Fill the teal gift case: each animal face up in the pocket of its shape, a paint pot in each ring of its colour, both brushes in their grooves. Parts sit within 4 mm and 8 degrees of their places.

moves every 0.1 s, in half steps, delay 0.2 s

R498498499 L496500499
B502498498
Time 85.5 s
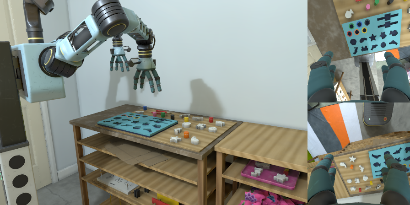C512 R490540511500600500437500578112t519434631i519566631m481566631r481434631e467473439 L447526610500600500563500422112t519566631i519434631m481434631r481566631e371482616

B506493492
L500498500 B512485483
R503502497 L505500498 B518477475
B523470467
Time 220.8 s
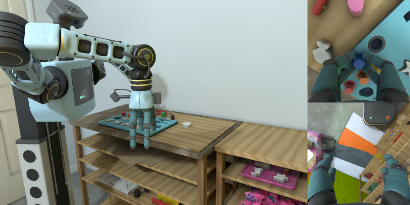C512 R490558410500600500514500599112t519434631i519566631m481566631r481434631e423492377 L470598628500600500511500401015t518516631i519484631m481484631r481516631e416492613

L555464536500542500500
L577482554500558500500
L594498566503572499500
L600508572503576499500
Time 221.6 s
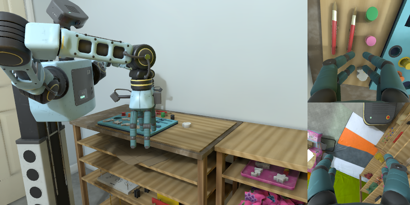C512 R490558410500600500514500599112t519434631i519566631m481566631r481434631e423492377 L494594647500600499447499415016t518516631i519484631m481483631r481517631e429511620

L513508505503510499500
hold
hold
L503502499
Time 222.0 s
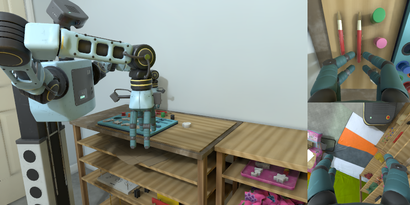C512 R490558410500600500514500599112t519434631i519566631m481566631r481434631e423492377 L497596650500600500438500421016t518516631i519484631m481483631r481517631e432515621

hold
hold
L501516496
L501530496
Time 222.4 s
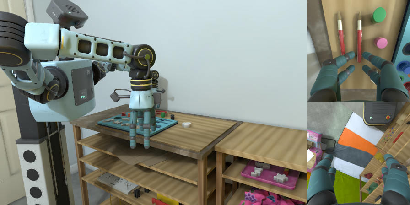C512 R490558410500600500514500599112t519434631i519566631m481566631r481434631e423492377 L498596650500600500438500421016t518516631i519484631m481483631r481517631e432515621

L501542496
L501544496
L503538497
L501526496t500496500i500505500m500505500r500496500
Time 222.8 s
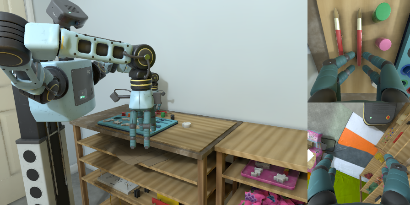C512 R490558410500600500514500599112t519434631i519566631m481566631r481434631e423492377 L497602650500600500438500421016t518516631i519484631m481483631r481517631e433518621

L501516496
L501510496i500504500r500496500
Lt500498499i500504498m500503499r500497499
Lt500495498i500509496m500507497r500493497
